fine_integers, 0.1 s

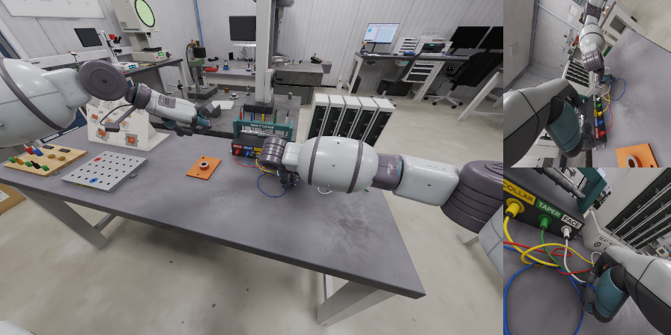R 739 -8 11, -5 -16 -99, 87 -50 4, 0, tips 23 46 132, 27 71 136, 9 54 82. L 659 336 251, 52 -1 -86, -25 95 -16, 9, tips 25 -37 133, 26 -79 135, 9 -54 93. Base. Camera 217 23 534, 73 20 -65, 26 -96 0
73916,-823,1116,26199,15087,-1798,0,2324,4550,13207,2697,7136,13574,863,5378,8170,65875,33646,25138,-3883,25746,-1249,920,2459,-3718,13317,2600,-7941,13525,890,-5417,9266,0,0,0

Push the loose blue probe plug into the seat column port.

74283,-1312,4616,24778,17461,-1931,0,2830,7001,11794,3262,4671,11911,863,5482,7947,65822,33625,25176,-3884,25742,-1244,929,2449,-3648,13321,2585,-7966,13529,890,-5449,9200,-10,5,-2
